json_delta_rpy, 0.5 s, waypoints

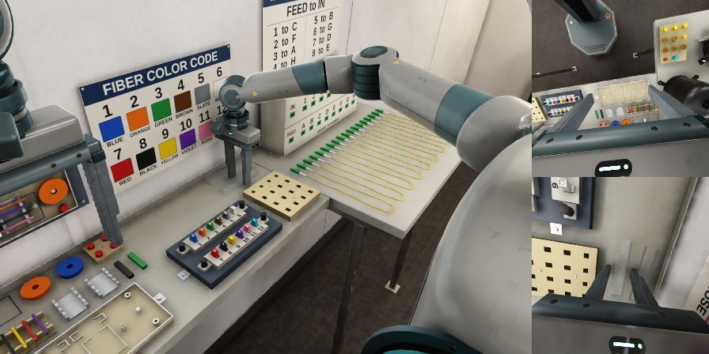R 736 -302 20, 0 0 -100, 100 4 0, 46. L 454 260 316, 0 0 -100, 0 100 0, 128. Base. Camera 98 319 627, 54 -63 -56, -76 -65 0

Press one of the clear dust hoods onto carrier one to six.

{"right": {"position": {"x": -0.3, "y": 0.1, "z": -4.5}, "grip": 0.17}, "left": {"position": {"x": -0.3, "y": 0.0, "z": 0.1}, "rotation": {"roll": 0.0, "pitch": -0.1, "yaw": 0.0}}, "base": {"forward": 0.0, "left": -0.1, "turn_left": 0.0}}
